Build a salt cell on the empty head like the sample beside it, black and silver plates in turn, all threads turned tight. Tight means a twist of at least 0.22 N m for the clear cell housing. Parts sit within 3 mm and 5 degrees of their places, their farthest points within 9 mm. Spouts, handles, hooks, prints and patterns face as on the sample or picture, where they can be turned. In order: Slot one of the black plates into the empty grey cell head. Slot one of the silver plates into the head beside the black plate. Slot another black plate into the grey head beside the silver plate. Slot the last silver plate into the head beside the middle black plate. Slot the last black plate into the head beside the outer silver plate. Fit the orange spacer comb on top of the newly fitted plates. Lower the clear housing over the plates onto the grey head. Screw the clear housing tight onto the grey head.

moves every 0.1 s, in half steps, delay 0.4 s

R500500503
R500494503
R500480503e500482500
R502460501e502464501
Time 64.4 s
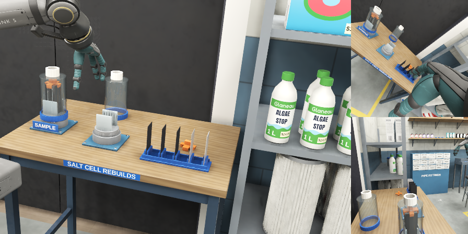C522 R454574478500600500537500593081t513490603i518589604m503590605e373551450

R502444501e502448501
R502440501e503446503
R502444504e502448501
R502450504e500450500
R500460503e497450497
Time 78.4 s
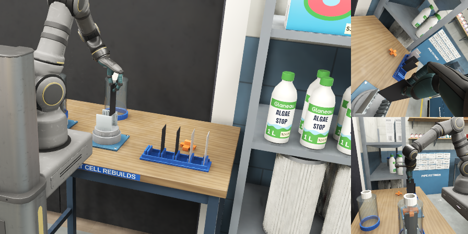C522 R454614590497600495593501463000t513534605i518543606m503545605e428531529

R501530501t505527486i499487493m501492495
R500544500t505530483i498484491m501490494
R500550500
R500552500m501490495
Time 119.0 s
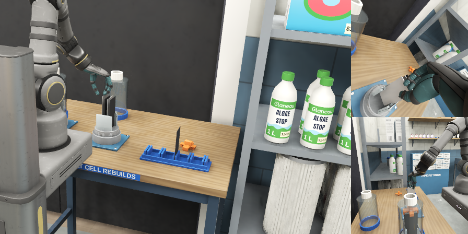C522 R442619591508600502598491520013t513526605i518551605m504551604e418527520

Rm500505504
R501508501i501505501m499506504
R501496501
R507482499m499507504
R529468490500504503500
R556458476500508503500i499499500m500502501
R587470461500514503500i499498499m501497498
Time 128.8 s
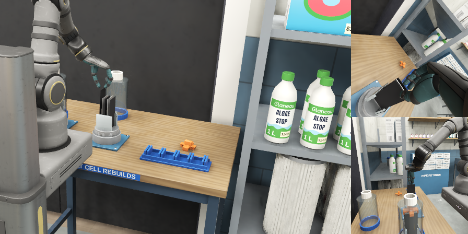C522 R442611592509600499600491499014t513526605i518553606m504552605e418528522

R499526501
R501530501
R500534500
R501536499
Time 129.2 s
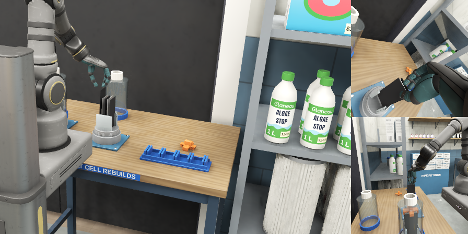C522 R440611592508600501598492518014t513526605i518553606m504552605e416527516

R501536499m499501501
R503536500i499501500
R501532501m499502501
R501524501m500502501
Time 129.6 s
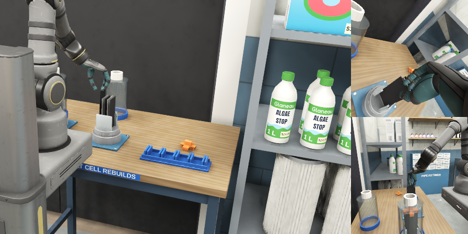C522 R440616592508600502598492520013t513526605i518552606m504552605e417527519

Ri500502500
Rm500503501
hold
Ri501503501m500504502
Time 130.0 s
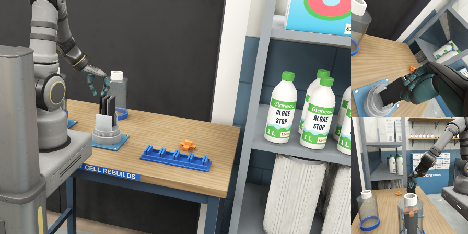C522 R440620592508600501598492520013t513526605i517551605m503551605e418528521

R501510501t500497500i501507501m500507502
R501498501t500494500i501511501m501511502
R507482502i501512501m501512502
R531462501500494503500i501510501
R562450497500486503500i500502500m500501500
R596458496499476501500i500497500m499497499
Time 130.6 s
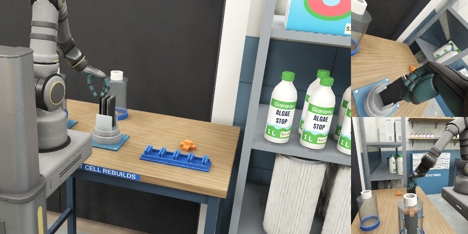C522 R440620591509600502598491520013t513526605i517552604m503552604e418528522

R619476494499470501500i499495500m499496499
R632496496499466501500
R635510493499464501500i500498500
R633524495499464501500
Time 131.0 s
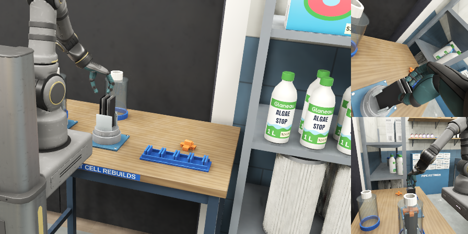C522 R444616592507600502597493523030t513521605i518563605m504563606e417527517

R629538493499464501500
R625552494499464501500
R622560494499462501500
R621564496499462501500
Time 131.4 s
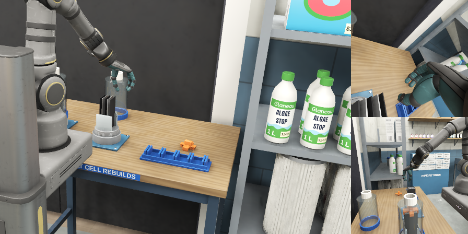C522 R464613591505600502591494541026t513520605i517559605m503559605e418526514

R621566496497464503500
R619566497498464504500
R619566497500464503500e667584445
R618564498503462503500e663608427
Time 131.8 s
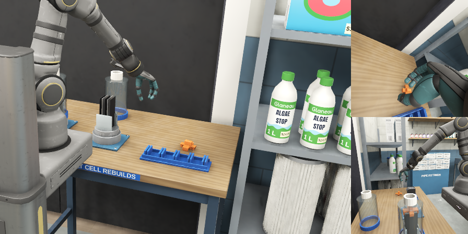C522 R486621590504600501580496560026t513520605i518559605m503559605e428528520

R615566498501464501500e646630423
R598578497500464503500e620642439
R577590498500466503500
R545584499500472503500
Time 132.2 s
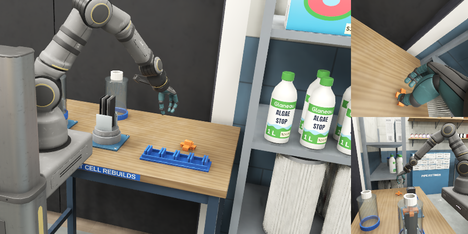C522 R509634589502600500563499578026t513520605i518559605m503559605e459542516

R520566501500480500500
R504538502
hold
hold
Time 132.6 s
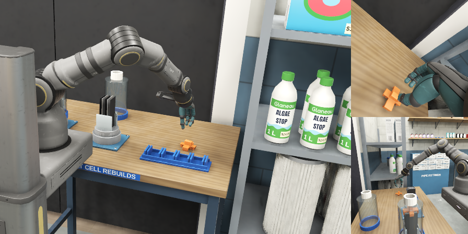C522 R524645588500600500548500588026t513520605i518559605m503559605e474561508

hold
hold
hold
R499510501
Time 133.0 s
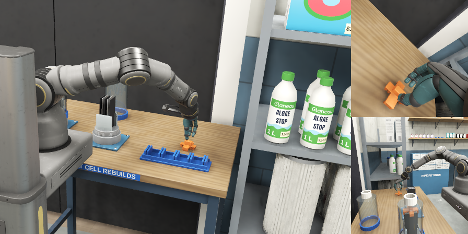C522 R526654588500600500540500592026t513520605i518559605m503559605e478571507

R497522500t500503500i500497500m500497500
R499530499t500505500i500495500m500495500
R499530499t500505500i500495500
R500522500t500505500i500494500m500495500
Rt500505500i500494500m500495500
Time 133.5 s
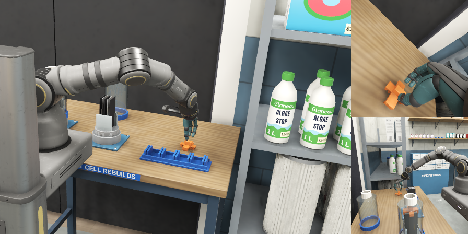C522 R526655588500600500540500592026t513520605i518559605m503559605e478571507

Rt500505500i500494500m500495500
Rt500503500m500495500
Rt500504499i500497499m500499500
Rt501511496i499493497m500498498
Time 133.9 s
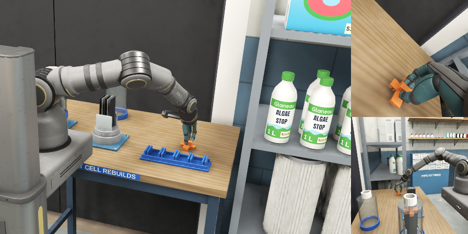C522 R526660588500600500540500592015t513526605i518552606m503553605e479573508

Rt502519493i499489495m501496497
R500498500t502520492i499487495m501494497
R500484500
R499462501
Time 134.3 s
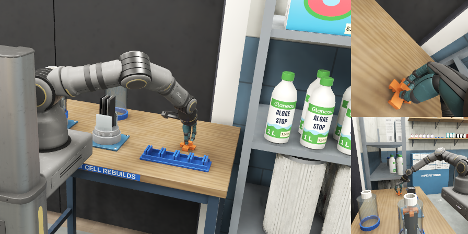C522 R526660588500600500540500592011t513526605i518550606m503551606e479573508

R494428503500498500500t502518493
R486400502500496500500
R460388501500494500500
R432392503500494500500
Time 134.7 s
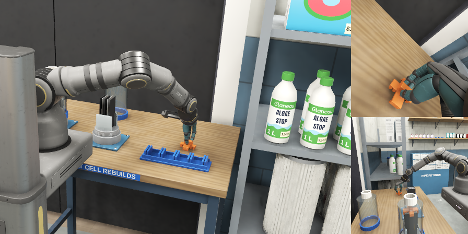C522 R526659588500600500540500592009t513529604i518550606m504551605e479573508

R404406504500492500500e450416472
R391416505500492503500
R385422505500492503500
R382424505500494503500
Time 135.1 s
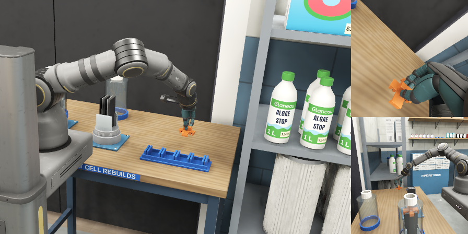C522 R523643588500600500538500593009t513529604i518549606m504551605e476564505

R381426506500494500500
R381428506500492500500
R378434506500492500500
R374444507499492501500
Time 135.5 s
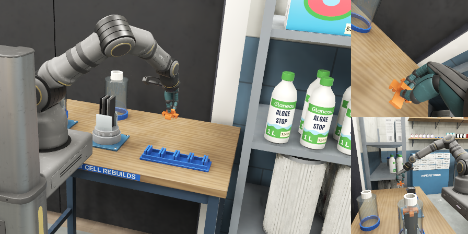C522 R504628589500600500533500594009t513529604i518549606m504551605e466550501

R367462505500492503500
R362478507500492503500
R364494505500492503500
R370502505
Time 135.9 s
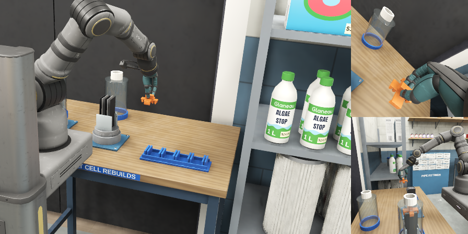C522 R484616589501600500530499595009t513529604i518549606m504551605e452538498

R395506504499494501500
R426504502
R462502503
R483500502
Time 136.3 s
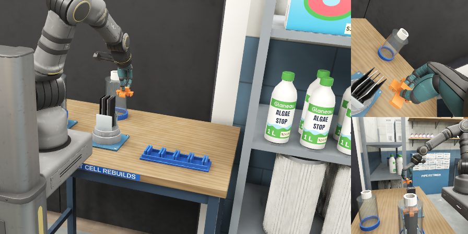C522 R460612590500600500525500597009t513529604i518549606m504551605e439531497

hold
hold
hold
R501502499504504502500t503518493m500493497
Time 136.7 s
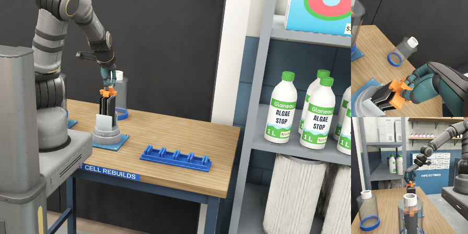C522 R448613590500600500524500597009t513529604i518549606m504551605e432529497

R501506499507508502500
R501510499507508502500
R500514500506506500500
R500518500
R501520501
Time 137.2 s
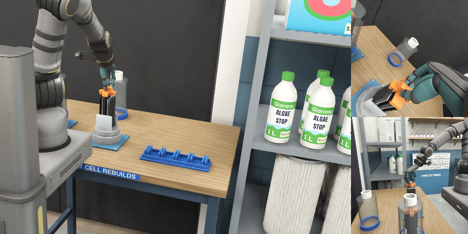C522 R448613591500600500524500597009t513529604i518549606m504551605e432529497

R501520501500502500500
R501518501
R501514501
hold
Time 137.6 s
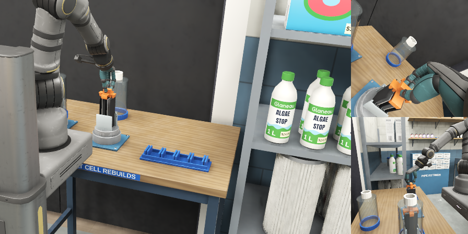C522 R448615590499600504528497596009t513529604i518549606m504551605e430528497

hold
hold
R500502500t501509497i499493498m500497499
R500500500t500501500i500500501m500499500
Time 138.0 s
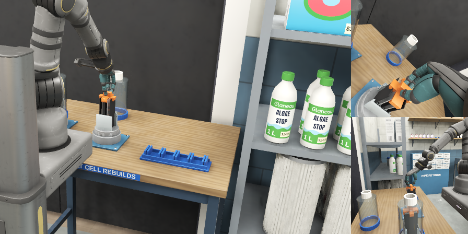C522 R448618590499600504529496596009t513529604i518549606m504550605e429528500

R500498500t500499500i500501500m500501500
R500492500t500498500i500502500m500502500
R501480501t500498500i500502499m500502500
R503466503t500497500i500502500m500503500
R502452509t500492500i500509499m500508500
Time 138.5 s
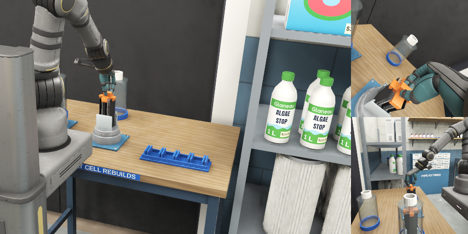C522 R448618590499600504529496596011t513527604i518550606m504551605e429528500

R500444521500498500500t500487500i500514500m500513500
R499454552500492500500t500483500i500518499m500517500
R499470582499486501500t500482500i500518500m500519500
R500486595497484500500t500484500i500515500m500515500
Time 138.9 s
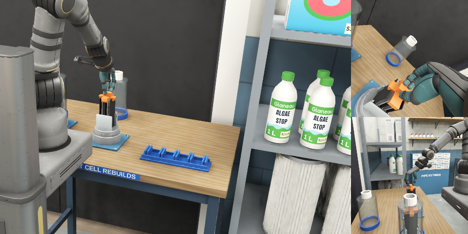C522 R448615590499600504529497596015t513525604i518552606m504553605e429528498

R502490591499484499500
R501488581501486499500
R499488585501484499500e544518566
R500490600500482500500e569534575
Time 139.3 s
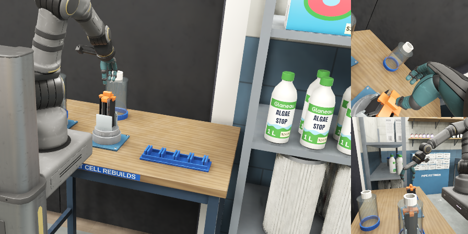C522 R447607597499600503525497597048t513509605i518570605m504571605e432528500

R499494617499478499500e578550591
R498494629497478497500e572562605
R497492633497476497500e559574612
R497490633499476499500
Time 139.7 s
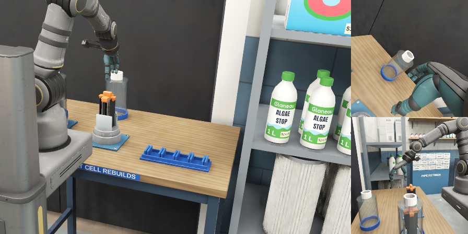C522 R447605612499600503516497599068t512499605i518579606m504579605e435529513

R498498629499478499500
R499516620500482500500
R498534599500488500500
R499544564
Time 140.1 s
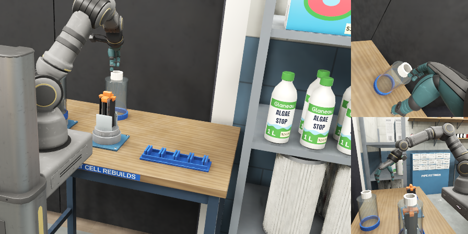C522 R447604633499600501503499600068t512499605i518579606m504580605e447539530

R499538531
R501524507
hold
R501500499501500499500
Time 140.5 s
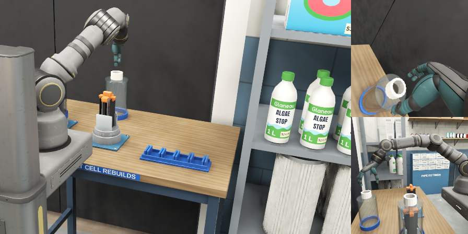C522 R447606654499600499491501600068t512499605i518579606m504580605e450555550

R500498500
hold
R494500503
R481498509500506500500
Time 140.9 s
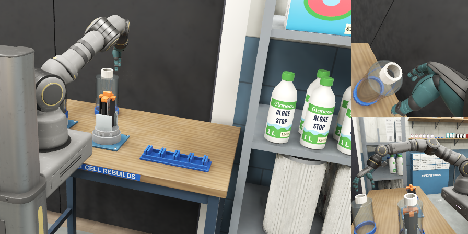C522 R447611657499600500491500600068t512499605i518579606m504580605e449559554

R461498519500510500500
R438498533500518500500
R430506536500518500500t500504500i499497500m500496500
R446526527500514500500i499496500m500495500
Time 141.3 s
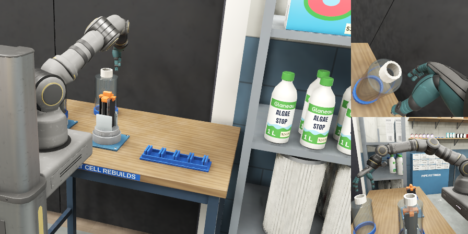C522 R447611658500600500490500600068t512499605i518579606m504580605e449559554

R472542514t500504500
R493550504t500504500i500497500m500495500
R500542500t500504500i500497500m500495500
Rt500504500i500497500m500495500
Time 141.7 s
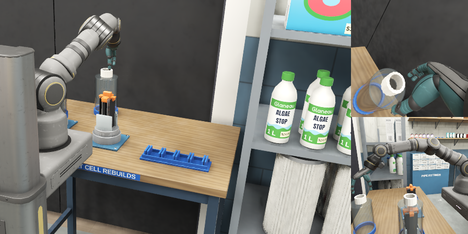C522 R438611662500600500499500600067t513499605i518579606m504579605e442559558

R501510499t500504500i500497500m500495500
Rt500504500i500496500m500495500
Rt500504500m500495500
Rt500504500i500496500m499500500
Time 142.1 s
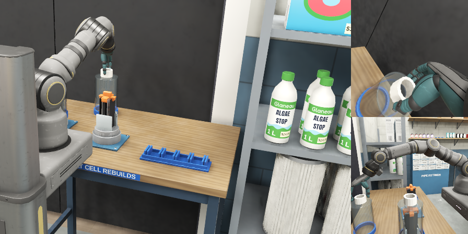C522 R434618664500600500502500600057t513504605i517575606m504573605e440561560

Rt500499500i500496500m500501500
Ri500496500
Rt500508499i500496499m500495499
R500498497t501521497i500488498m500492498
Rt502531493i500482497m500488498
Ri500482497m500489498
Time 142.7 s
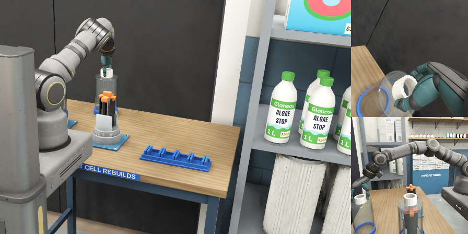C522 R434620664500600500502500600049t513508605i517569606m503570606e440561560

Rt502531492i499480496m500487497
hold
Rm501487497
R503488500
R501474499500498500500
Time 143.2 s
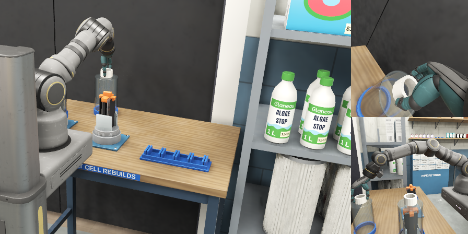C522 R434620664500600500502500600044t513511604i518567605m503568605e440561560

R503452494501488501500
R502434487501476501500
R505416479500464500500
R505406473500458500500e528496483
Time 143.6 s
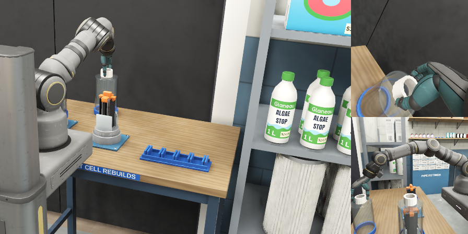C522 R434619664500600500502500600044t513511605i518567605m503567605e440561560

R507404466500454500500e528496483
R512408459500452500500
R512414451500452500500
R513418443500452500500
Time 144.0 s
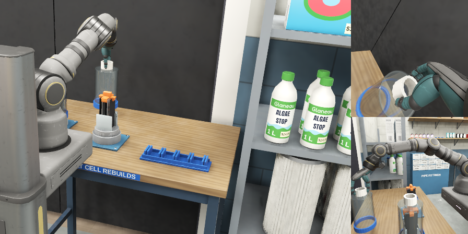C522 R435608662500600500487500599044t513511605i518567605m503567605e442559558

R511422435500452500500
R513424431500452500500
R513428431499452501500
R513428431499452501500
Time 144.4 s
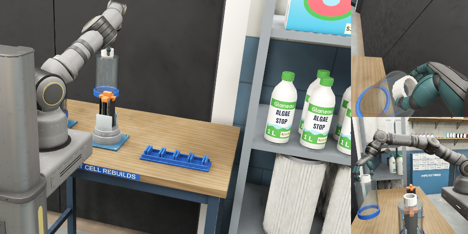C522 R436593655500600500460500592044t513511605i518567605m503567605e447558555

R512430430499452501500
R512430427500452500500
R515438421499452499500
R516446417497452500500
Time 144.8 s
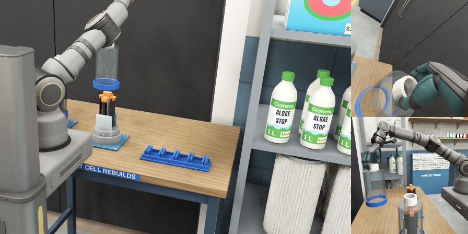C522 R438581643500600501436500577044t513511605i518567605m503567605e450555550

R517460412497452500500
R517472406499452501500
R517484403499452501500
R517494400497452500500e539492445
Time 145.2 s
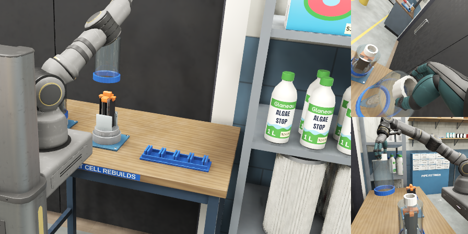C522 R440569631500600501417500555044t513511605i518567605m503567605e450554548

R519500402497452500500e538496444
R519504402499452499500e537498442
R517504406499454501500e528496445
R515504413497456500500e521498449
